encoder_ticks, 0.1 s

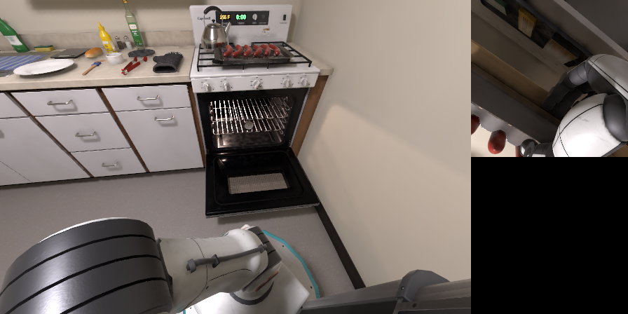R joints -82 25 108 87 84 19, -88 693 873, -64 46 61, -50 36 -79, 58, tips 35 30 176, 30 109 178, 6 110 178, -18 107 173, -41 113 155. Torso joints 185. Base. Head -40 46. Camera 1 106 1253, 53 -45 -72, -64 -77 0
1113,2335,3276,3033,3001,2263,58,35,30,176,30,109,178,6,110,178,-18,107,173,-41,113,155,185,0,0,2048,1593,2569

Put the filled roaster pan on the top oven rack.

1113,2339,3275,3033,3006,2260,59,26,29,177,30,109,178,6,110,178,-18,107,173,-41,113,155,185,0,0,2048,1594,2569
